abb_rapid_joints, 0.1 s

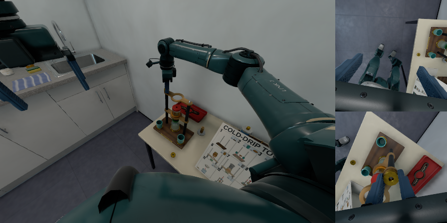R joints 92 23 -91 56 92 -91 -43, 605 -187 318, 0 1 -100, 97 -25 0, 27. L joints 122 40 -90 104 -61 103 -93, 388 152 514, 0 0 -100, 33 -94 0, 110. Torso joints 475. Base. Head -18 45. Camera 106 -26 666, 67 -22 -71, -32 -95 0
T_ROB_R: MoveAbsJ [91.9,23.4,-90.5,56.3,91.6,-91.0,-42.5], vmax, fine, tool0;
T_ROB_R: g_MoveTo 26.9;
T_ROB_L: MoveAbsJ [121.9,40.2,-89.8,104.3,-60.8,103.3,-92.8], vmax, fine, tool0;
T_ROB_L: g_MoveTo 110.0;
Set_torso [475.4];
Set_base [0.0,0.0,0.0];
Set_head [-18.4,44.9];

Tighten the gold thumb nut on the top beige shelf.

T_ROB_R: MoveAbsJ [92.1,22.9,-91.2,55.3,92.2,-91.2,-15.2], vmax, fine, tool0;
T_ROB_R: g_MoveTo 0.0;
T_ROB_L: MoveAbsJ [121.8,40.2,-89.9,104.4,-60.9,103.2,-92.9], vmax, fine, tool0;
Set_base [-0.1,0.0,0.0];
Set_head [-18.5,44.9];
